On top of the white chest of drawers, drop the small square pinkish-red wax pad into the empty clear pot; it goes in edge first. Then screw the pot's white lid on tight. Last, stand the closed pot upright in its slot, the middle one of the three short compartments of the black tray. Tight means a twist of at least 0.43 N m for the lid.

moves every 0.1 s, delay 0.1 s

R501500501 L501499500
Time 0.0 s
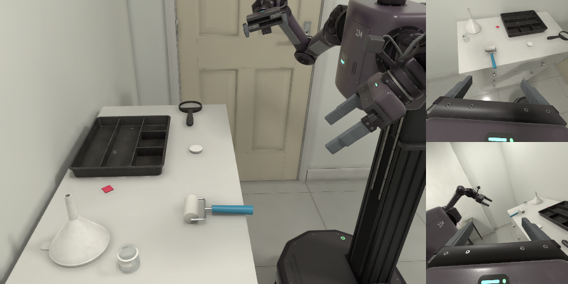C529 R540560532495508400404528507110e599603625 L554579398434573516526502597110e668557396

R501502501 L501502501
R501509500e500509500 L501509501e500509500
R502517500e500518500 L501517500e500518500
R501522500e501522500 L501522500e500522500
R501524501e502522500 L501524500e501521501
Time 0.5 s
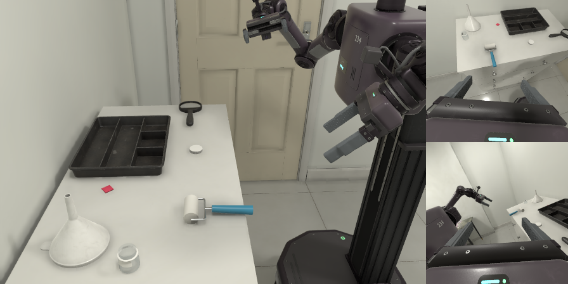C529 R540566532495508400404528507110e599607625 L554585398434573516526502597110e668561396

R501523501e501522500 L501522501e501522501
R502517501e497520500 L502517501e498521499
R501509500e496513501 L501508500e497515498
R501502500 L501502500
hold
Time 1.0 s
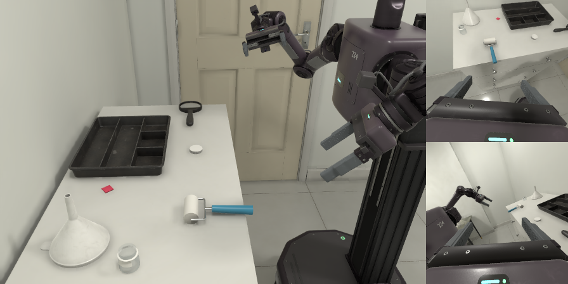C529 R540575532495508400404528507110e599618625 L554594398434573516526502597110e668572396

hold
hold
L500499500500500500460
L495500499500499500460
L489501497500497500460
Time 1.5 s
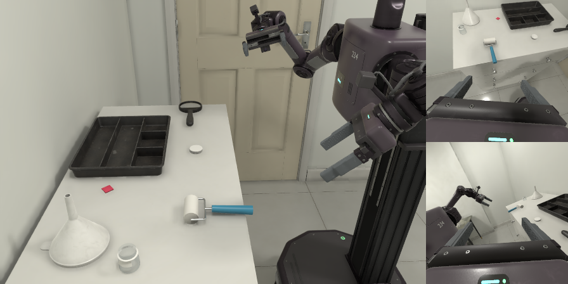C529 R540575532495508400404528507110e599618625 L553594398434573515525502597108e667572395

L479502493500495499460
L470503490500493498471
L462503487500491498500
L457504486501490498500
L455504485501489499500e450501477
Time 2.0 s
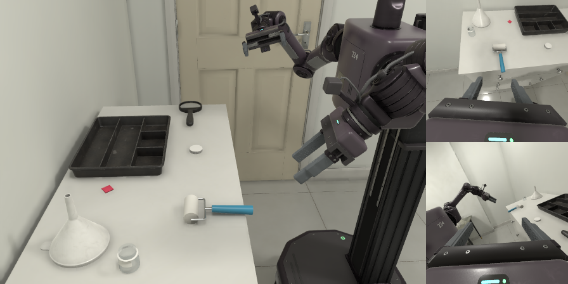C529 R540575532495508400404528507110e599618625 L537596393435575508513501599064e655568387

L455504485500489499500
L455503485500489498500
L455503485500489498500
L455503485500489498500
L455503485500489498500
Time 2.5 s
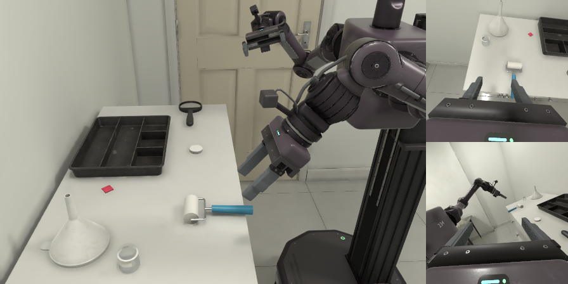C529 R540575532495508400404528507110e599618625 L511598384437578496493499600064e625571377

Re498499500 L455504485500490498500e442512506
Re499500500 L456503486499490498500e447502510
Re499500500 L456501486499489498500e451494513
L456503486500489499500e454488516
L459505485500490499500e459488518
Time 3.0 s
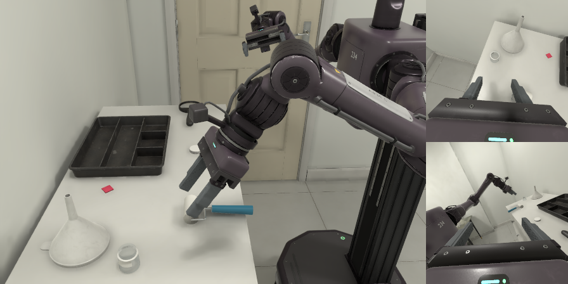C529 R540575532495508400404528507110e599618625 L485601376443581485473499596064e594575381

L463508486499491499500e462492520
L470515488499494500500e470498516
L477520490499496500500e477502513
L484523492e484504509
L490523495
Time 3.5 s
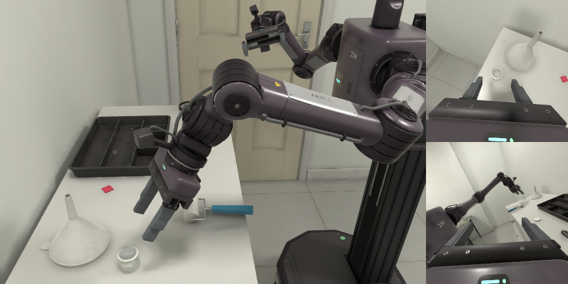C529 R540575532495508400404528507110e599618624 L468610369447582478462500592064e576572389

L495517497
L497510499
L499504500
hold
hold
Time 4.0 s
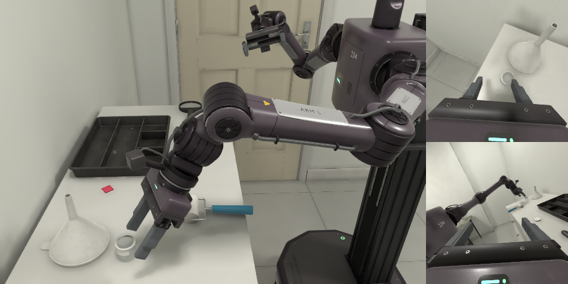C529 R540575532495508400404528507110e599618624 L465618368447582478462500592064e574574391

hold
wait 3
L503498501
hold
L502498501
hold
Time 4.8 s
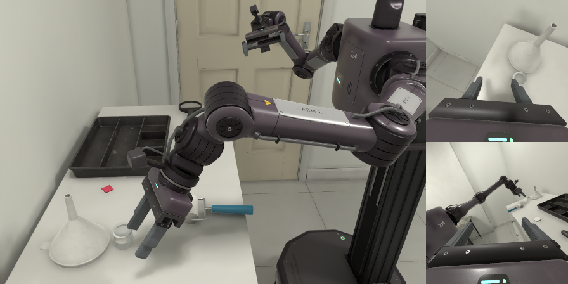C529 R540575532495508400404528507110e599618624 L465617368447582478462500592064e575574390

hold
L500499505500501500500
L498499509500503500500
L496499516500505500500
L494499521501507500500
L493500524501508500500
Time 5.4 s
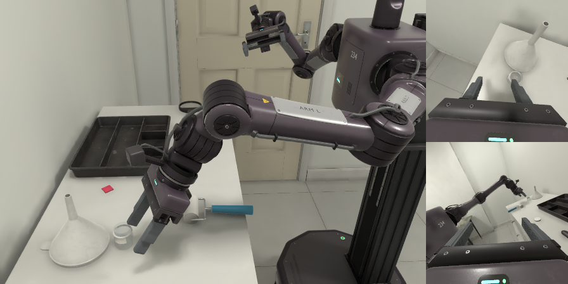C529 R540575532495508400404528507110e599618624 L464617371446582480466500594064e574574391

L494500523500508500500
L496499518500506500500
L498499511500504500500
L500499505
hold
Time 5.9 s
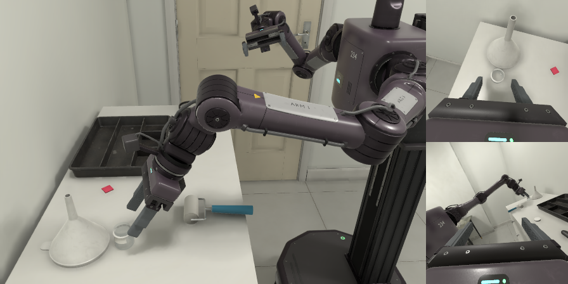C529 R540575532495508400404528507110e599618624 L460617382444582487478500597064e571575393

hold
hold
hold
L499503500500500501492
L496507499
L494513498
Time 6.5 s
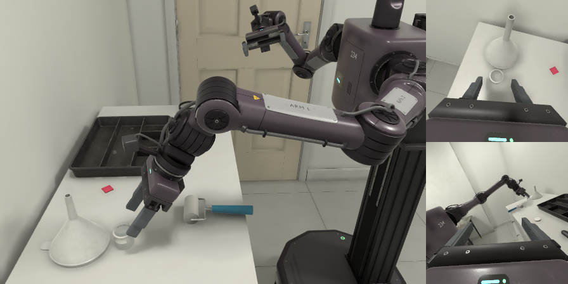C529 R540575532495508400404528507110e599618624 L459618382444582488478500598064e571575393

L493516499
L492516499
L493513499
L495511499
L496508499
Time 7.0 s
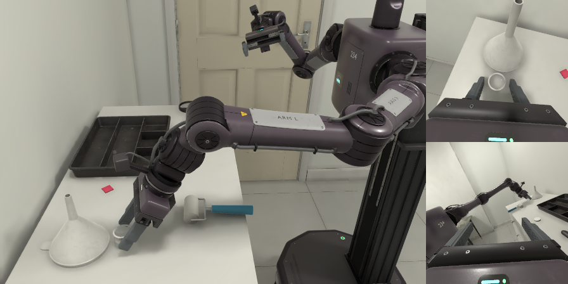C529 R540575532495508400404528507110e599618624 L455627381444582488478500598056e568577396

L497505500
L497503500
hold
hold
L502499501500500500474
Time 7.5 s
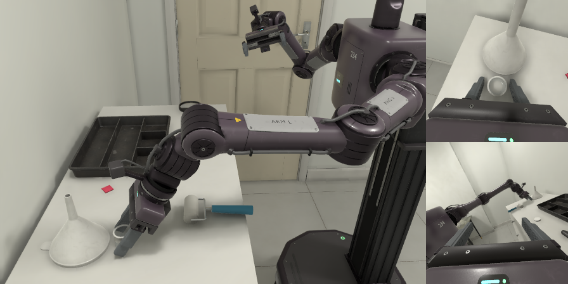C529 R540575532495508400404528507110e599618624 L453630380444582488478500598056e566578398

hold
hold
hold
hold
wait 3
L502494501500500500493
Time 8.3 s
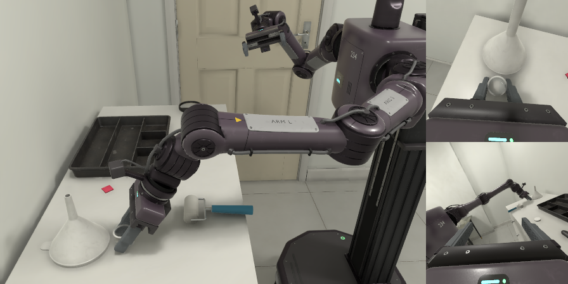C529 R540575532495508400404528507110e599618624 L453630380444582488478500598036e566578398

L502489501500500500504
L502482501
L503476503
L508475509500498500500
L514478515500497500500
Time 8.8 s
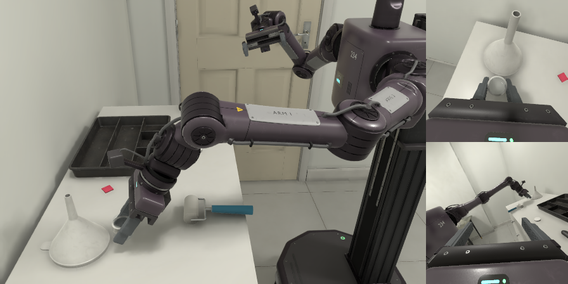C529 R540575532495508400404528507110e599618624 L453623381444582488478500598036e566575398

L521485523500496500500
L526491529500494500500
L529496534500493500500
L531499537500493499500
Re499499501 L532500538500493499500e507494495
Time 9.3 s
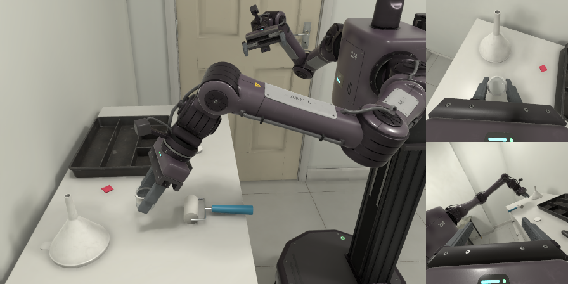C529 R540575532495508400404528507110e599618624 L465616394445581482469500595036e573576391

L532500538500493500500e505484496
L532500538500493500500e501481500
L532500539501493499500e498474504
L532501539501493499500e498464507
L532500537500493499500e496457512
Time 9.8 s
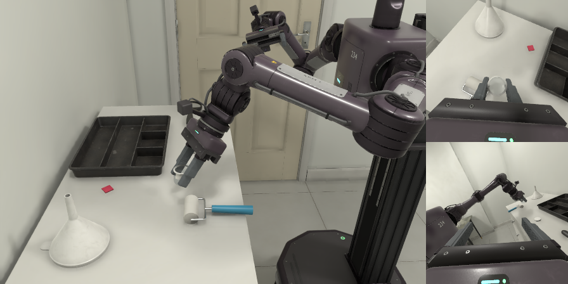C529 R540575532495508400404528507110e599618625 L482616415448581475456500590036e576568390

L532503535500494499500e494463515
L530507532500495499500e492470517
L524513526500496500500e491476517
L517518519500497500500e491482516
L511521512e492489513
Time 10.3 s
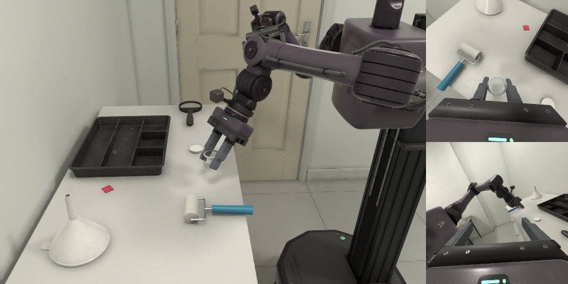C529 R540575532495507400404528507110e599618625 L497619433451581469447500585036e574549397

L506520506e494494509
L502516502501500500500e496496506
L501511500e497498504
L501506499e498500502
L501502499500500500521
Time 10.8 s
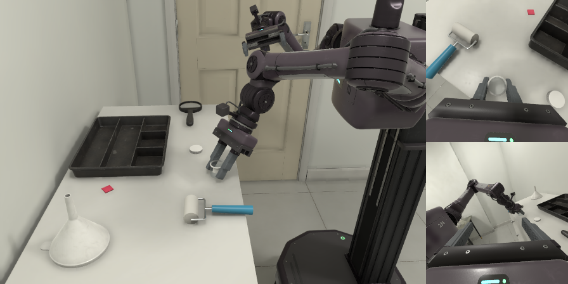C529 R540575532495508400404528507110e599618625 L500629437452582469446500584036e571545402

L501500500
hold
hold
hold
hold
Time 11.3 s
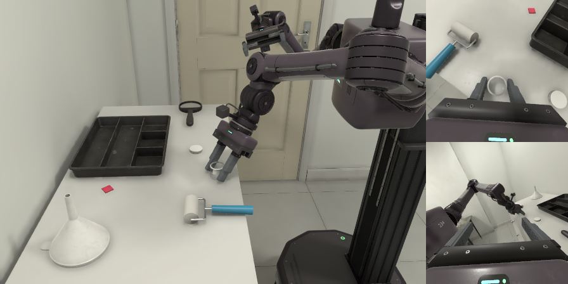C529 R540575532495508400404528507110e599618625 L500630437452582469446500584057e571545402

hold
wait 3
L501500498
hold
hold
hold
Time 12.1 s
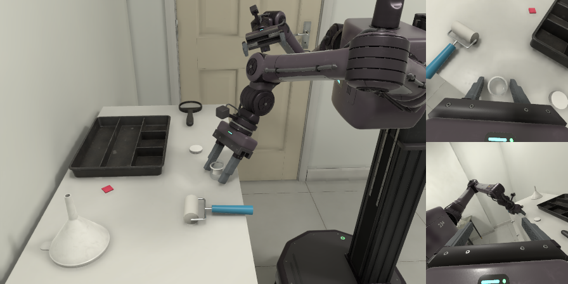C529 R540575532495508400404528507110e599618625 L500630436452582469446500584057e571545402

L503495501
L505490502
L508483504
L509477505e507485503
L507474505500501500500e510480505
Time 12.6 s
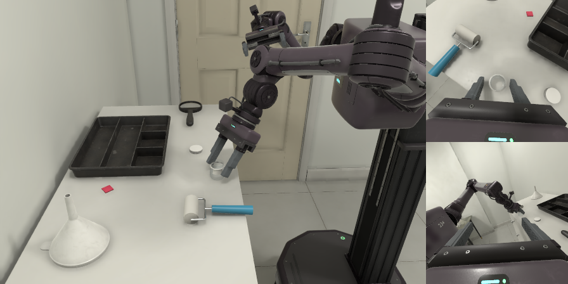C529 R540575532495508400404528507110e599618625 L502625438452582469446500584057e572544401

L502474503500503501488e511484502
L491479498500505502500
L479486493500507502500
L467493488500510502500
R500500498500500500460 L459497485501512503500
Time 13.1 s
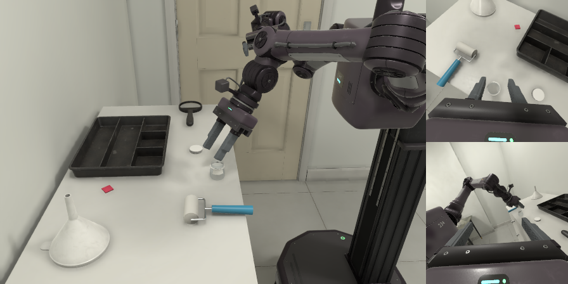C529 R540575532495507400404528507110e599618625 L496614437447581474454499589045e577538401

R500502494501501501460 L458499484501513504500e500520487
R498504489502502501460 L459499484500513504500e499520489
R495508480503503501500 L461499485500515505500e500519490
R492512473504504502461 L464499488501518506500e501521489
R489516466505505503500 L468499489501520506500e503520489
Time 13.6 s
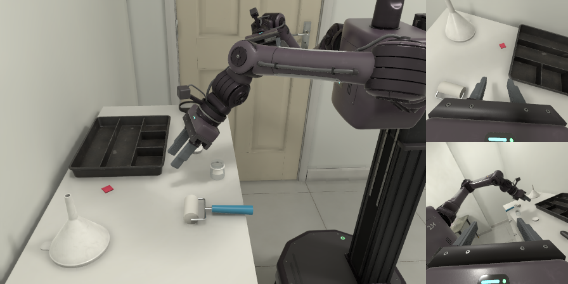C529 R538578525491511401404527512081e597617625 L473613429437577490480496598045e578547395

R487518460506507503500 L471498490501521506500
R487519458506507502500 L473498492501523507500
R487519459506507502500e466506480 L475498494501523507500
R486519459506507503500 L475498494501523507500
R486519459506507503500 L474498494501524507500
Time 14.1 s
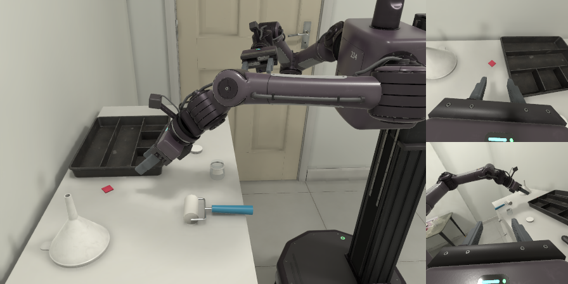C529 R530588503479521405405520526064e583617620 L457613424430569520522494597045e579555391

R486519459506507503500 L475499493501524507500
R486519458507507503500 L476499494501523507500
R487519458507507503500 L477501496500520506500
R487519459506507503500 L480505498500517505500
R487519460506507503500 L484511502500513504500
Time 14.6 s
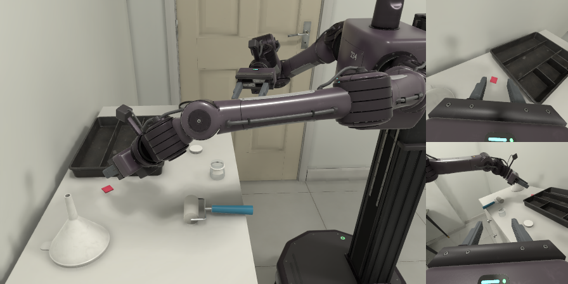C529 R521599480465531411409511539064e565620602 L442614420437561549561498580045e567561399

R487520460506507503500 L487517505500508502500
R487520461506506503500 L491520507500503501500
R487520462505505502500e491505463 L495520507
R487521466504504502500 L498515506
R488523471503503502500 L499508504
